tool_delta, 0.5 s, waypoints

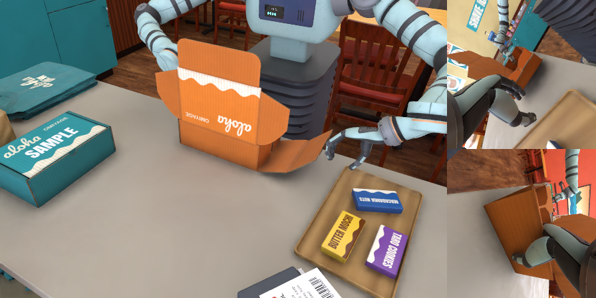R -85 544 838, -18 89 -42, 89 -3 -46, 5, tips 13 31 104, 17 49 105, 3 49 105. L 290 500 625, -28 96 -7, 83 21 -53, 39, tips 13 -13 104, 17 -65 105, 3 -65 105. Base. Camera 1373, 1 60 80, 100 -1 0

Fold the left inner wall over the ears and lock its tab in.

R501499504500499500495t501512496i500493498m500496498 L505469496503500498504t500502500i500498500m500498500
